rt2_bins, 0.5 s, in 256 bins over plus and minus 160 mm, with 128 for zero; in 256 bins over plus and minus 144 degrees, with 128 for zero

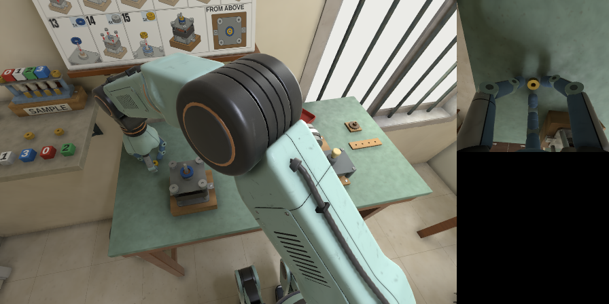R 456 355 22, 0 0 -100, -35 -94 1, 30, tips 0 -23 146, 20 11 147, -20 12 147. Base. Camera 54 196 571, 57 -12 -81, -20 -98 0

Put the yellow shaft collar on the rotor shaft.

0 128 128 121 128 128 128 215 128 132 128 125 126 128 131 126 128 128 128 128
